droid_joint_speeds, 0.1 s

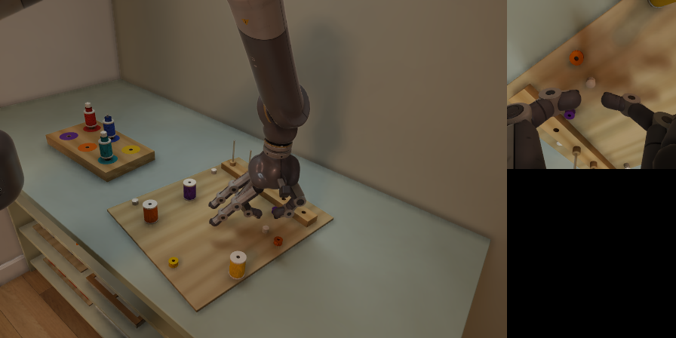R joints 40 59 16 94 -36 37 -145, 563 -264 57, -1 1 -100, -60 80 1, 25, tips 0 -26 158, 30 125 157, 0 23 160, -30 125 157. Torso joints 897. Base. Camera -55 -521 606, 76 37 -53, 49 -87 8

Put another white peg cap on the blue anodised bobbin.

[0.00, 0.03, -0.01, -0.01, 0.00, -0.02, 0.01, 0.84, 0.000, 0.000, 0.000, 0.000, 0.000, 0.000, 0.000, 0.000, 0.000, 0.000, 0.000, 0.000, 0.000, 0.000, 0.000, 0.00]
